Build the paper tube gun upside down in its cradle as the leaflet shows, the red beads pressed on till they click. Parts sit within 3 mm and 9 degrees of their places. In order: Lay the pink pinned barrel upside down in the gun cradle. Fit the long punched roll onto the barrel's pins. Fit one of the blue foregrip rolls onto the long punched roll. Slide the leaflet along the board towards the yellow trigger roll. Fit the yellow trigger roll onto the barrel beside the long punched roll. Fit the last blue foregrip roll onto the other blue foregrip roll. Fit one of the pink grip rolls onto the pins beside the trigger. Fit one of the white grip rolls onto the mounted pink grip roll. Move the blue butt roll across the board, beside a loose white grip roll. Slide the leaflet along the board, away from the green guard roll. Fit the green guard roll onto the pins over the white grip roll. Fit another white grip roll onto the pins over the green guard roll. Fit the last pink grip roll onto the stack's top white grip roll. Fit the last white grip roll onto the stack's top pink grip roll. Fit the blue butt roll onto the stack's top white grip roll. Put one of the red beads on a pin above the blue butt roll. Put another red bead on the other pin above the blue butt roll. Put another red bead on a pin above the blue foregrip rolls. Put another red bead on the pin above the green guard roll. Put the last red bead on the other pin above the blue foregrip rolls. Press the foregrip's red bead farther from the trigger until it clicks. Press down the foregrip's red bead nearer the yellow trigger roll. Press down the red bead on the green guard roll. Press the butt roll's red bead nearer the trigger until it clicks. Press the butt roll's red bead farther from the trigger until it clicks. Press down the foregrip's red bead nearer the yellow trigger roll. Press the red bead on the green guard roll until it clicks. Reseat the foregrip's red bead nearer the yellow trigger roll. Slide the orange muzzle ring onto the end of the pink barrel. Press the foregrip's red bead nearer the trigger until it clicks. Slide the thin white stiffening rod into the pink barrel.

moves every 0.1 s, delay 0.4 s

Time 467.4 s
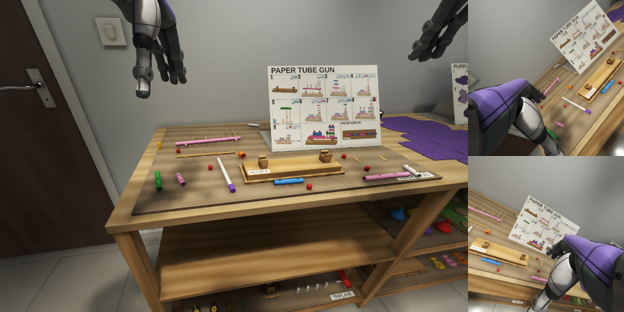C530 R573501320500600500513500599096t515488623i521606624m504606625r487607622e605503253 L473510324500600500487500401096t515512623i521394624m504394625r487393622e408502281 E507530

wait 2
R498500501501500502500
R495501502501501504500
R491502504502501507500
R486502506503502511500e502502499
R483502506503503514500e504503496
R479501506503503518500e504504497
R476500507503503522500e505506497
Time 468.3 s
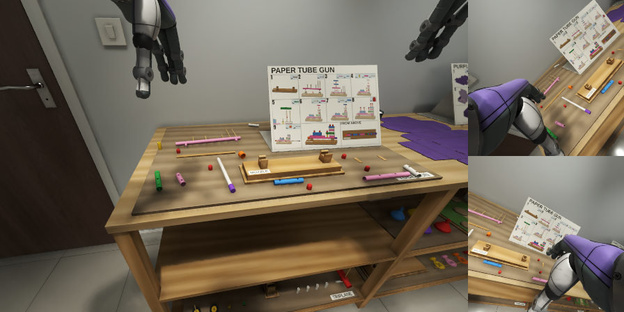C530 R571501321496600501513499599096t515488623i521606624m504606625r487607622e605503253 L473510324500600500487500401096t515512623i521394624m504394625r487393622e408502281 E507530

R472499507502504526500e505507498
R470497505501505529500e506508497
R467494503499506533500e506509497
R467491502496507536500e507510495
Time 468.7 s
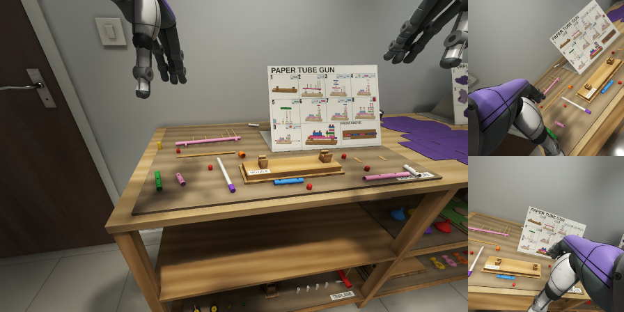C530 R563501324475597506517498598096t515488623i521606624m504606625r487607622e606504253 L473510324500600500487500401096t515512623i521394624m504394625r487393622e408502281 E507530

R468487500493507540500e507510495
R469482499491507544500e508510493
R473479497487507546500e508511493
R477474497483507550500e508512493
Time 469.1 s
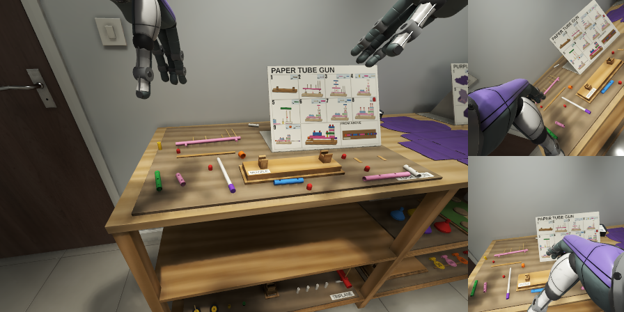C530 R548499326438578509524507597096t515488623i521606624m504606625r487607622e608508252 L473510324500600500487500401096t515512623i521394624m504394625r487393622e408502281 E507530

R484472497478506552500e508513493
R492471498475505553500e508513492
R499471499471504556500e508513491
R506474502468502557500e508512490
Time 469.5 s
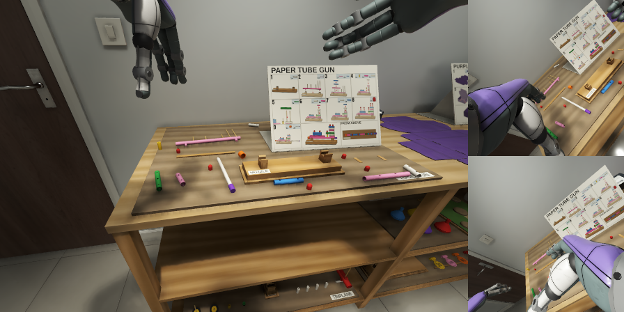C530 R535489325404528509519537591096t515488623i521606624m504606625r487607622e611512249 L473510324500600500487500401096t515512623i521394624m504394625r487393622e408502281 E507530

R512480504465500556500
R515486506461498557500
R514491507458494560500
R514492511458492562500
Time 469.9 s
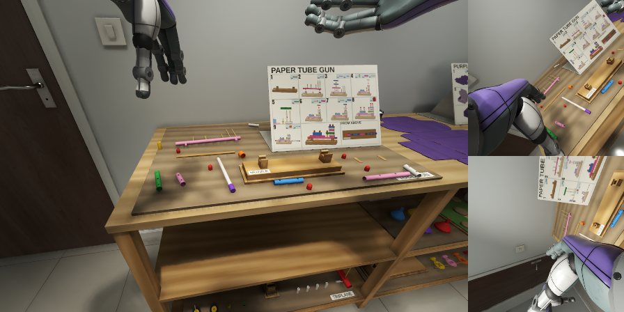C530 R532474325411458519482570569096t515488623i521606624m504606625r487607622e614517246 L473510324500600500487500401096t515512623i521394624m504394625r487393622e408502281 E507530

R515493516458491564500
R518494521459492562500
R518501524462495557500e495495509
R518510525462497555500e493494511
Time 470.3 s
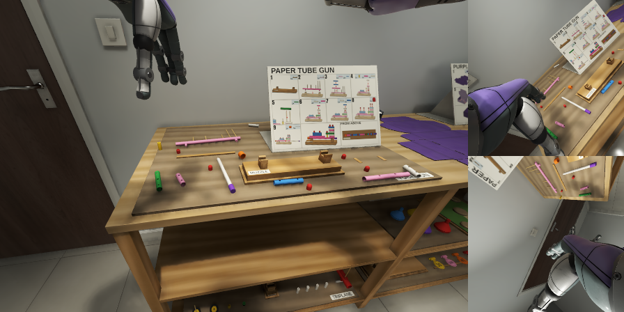C530 R540468329463424553422557527096t515488623i521606624m504606625r487607622e617521243 L473510324500600500487500401096t515512623i521394624m504394625r487393622e408502281 E507530

R514523524462499552500e494495510
R511532521462501549500e493493510
R507540516462503545500e494492508
R505545509463506541500e495494507
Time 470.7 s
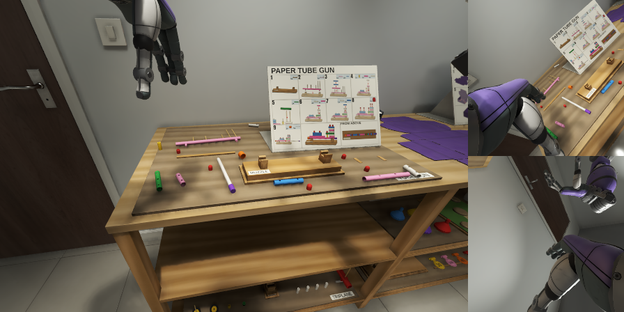C530 R549468339512456589402484506096t515488623i521606624m504606625r487607622e616519245 L473510324500600500487500401096t515512623i521394624m504394625r487393622e408502281 E507530

R505548503464509537500e494495508
R507549497465512532500e495495506
R510547492466514527500
R513544486468515523500
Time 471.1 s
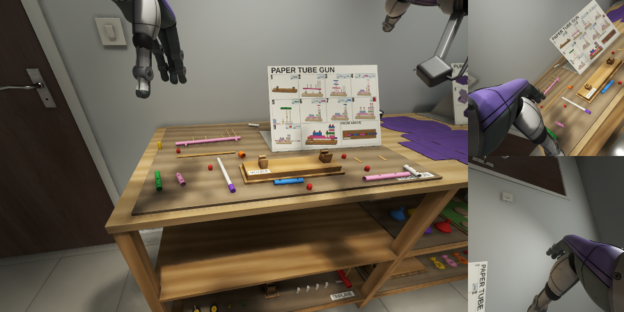C530 R554484347523522595432433532096t515488623i521606624m504606625r487607622e613517248 L473510324500600500487500401096t515512623i521394624m504394625r487393622e408502281 E507530

R514540482469515519500
R514536479471514515500
R512530477474512512500
R510526475476511510500
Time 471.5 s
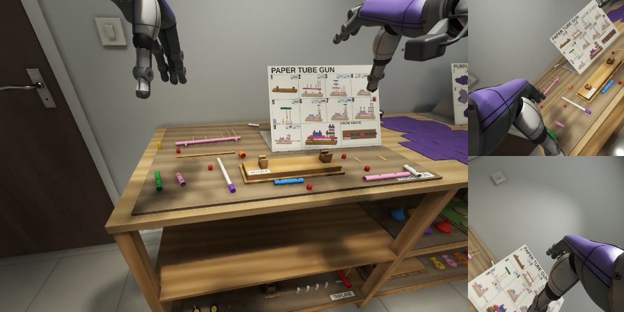C530 R557509343515576563476441577096t515488623i521606624m504606625r487607622e611515251 L473510324500600500487500401096t515512623i521394624m504394625r487393622e408502281 E507530

R507520476479509507500
R505516478482507505500
R504512481485506504500
R503509484488505503500
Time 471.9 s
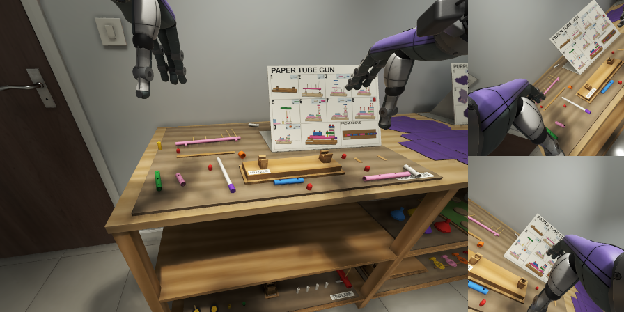C530 R562521334507595531499469595096t515488623i521606624m504606625r487607622e611514251 L473510324500600500487500401096t515512623i521394624m504394625r487393622e408502281 E507530

R502506488491503502500
R501503493494501501500
R500501497497501501500
R500501499
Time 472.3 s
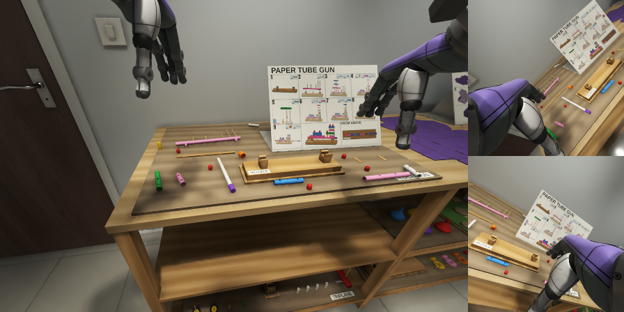C530 R563528324502600507510493599096t515488623i521606624m504606625r487607622e611514251 L473510324500600500487500401096t515512623i521394624m504394625r487393622e408502281 E507530

hold
R500500500
hold
R500497500e499506505 L500498500
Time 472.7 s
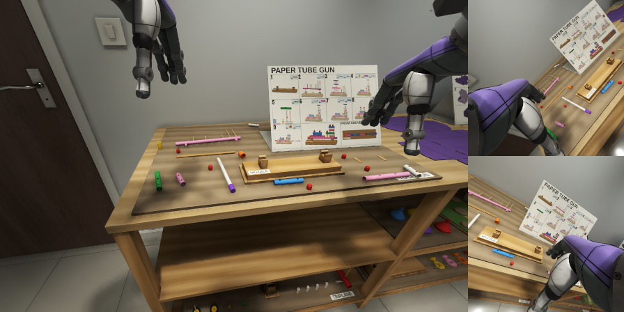C530 R564529321500600500513500599096t515488623i521606624m504606625r487607622e611514251 L473510324500600500487500401096t515512623i521394624m504394625r487393622e408502281 E507530

R500492499e498506508 L500492499e504501506
R500485499e496501508 L500484499e508499510
R500477500501500500500e495494508 L500478499e510495510
R500473500e493491509 L500473499501500500500e511489508
R500474500e493488508 L500474500e509486505
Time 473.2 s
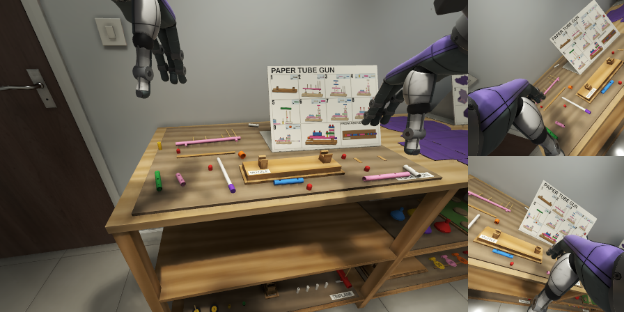C530 R564529321500600500513500599096t515488623i521606624m504606625r487607622e611515252 L473510324500600500487500401096t515512623i521394624m504394625r487393622e408502281 E507530

R500475500e494486506 L500475500e508484503
R500479500e495487504 L500480500e506486502
R500482500e496488503 L500482500e505487502
R500482500e496487503 L500482500e505486502
